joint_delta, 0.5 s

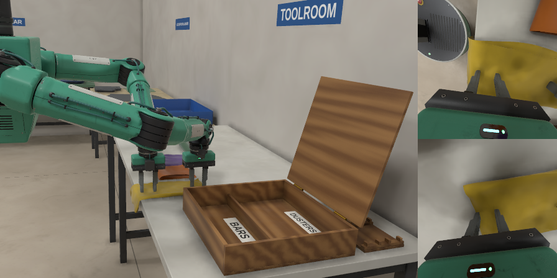R joints 72 14 -90 69 74 -80 -33, 669 -34 865, 1 0 -100, -100 0 -1, 34. L joints 87 10 -116 98 82 -64 1, 488 -33 864, 1 -1 -100, 100 -1 1, 33. Torso joints 704. Base. Camera 273 -1346 1378, 30 92 -24, 95 -30 4

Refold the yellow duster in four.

R528519514543518469516511 L537511515532525485507509 T499 B500500500
